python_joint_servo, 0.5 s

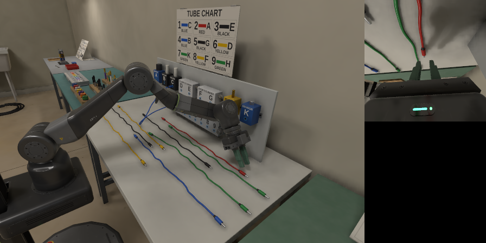R joints 23 65 45 -37 61 84, 690 -448 915, -1 -57 -82, 100 -2 0, 22. Torso joints 428. Base. Camera 107 -821 1422, 53 72 -45, 81 -59 1
arm.servo_j([0.396, 1.139, 0.781, -0.649, 1.067, 1.469])
arm.gripper.move(0.022)
torso.move(0.428)
base.move(0.000, 0.000, 0.000)

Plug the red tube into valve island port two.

arm.servo_j([0.396, 1.162, 0.808, -0.674, 1.032, 1.504])
arm.gripper.move(0.019)
